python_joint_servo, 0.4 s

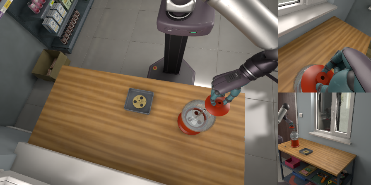R joints 0 43 57 94 106 -88 -23, 533 210 374, 32 9 -94, 27 -96 0, 11, tips 15 28 124, 15 64 126, 7 45 63, -10 43 56, -22 42 51. Torso joints 838. Base. Camera 735 28 939, -31 -20 -93, -23 96 -14
arm.servo_j([-0.005, 0.744, 0.995, 1.634, 1.847, -1.534, -0.404])
arm.gripper.move(0.011)
arm.move_thumb(0.015, 0.028, 0.124)
arm.move_index(0.015, 0.064, 0.126)
arm.move_middle(0.007, 0.045, 0.063)
arm.move_ring(-0.010, 0.043, 0.056)
arm.move_little(-0.022, 0.042, 0.051)
torso.move(0.838)
base.move(0.000, 0.000, 0.000)

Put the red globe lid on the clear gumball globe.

arm.servo_j([0.036, 0.772, 0.949, 1.632, 1.828, -1.511, -0.381])
arm.gripper.move(0.000)
arm.move_thumb(0.017, 0.043, 0.120)
arm.move_index(0.018, 0.049, 0.121)
arm.move_ring(-0.010, 0.042, 0.057)
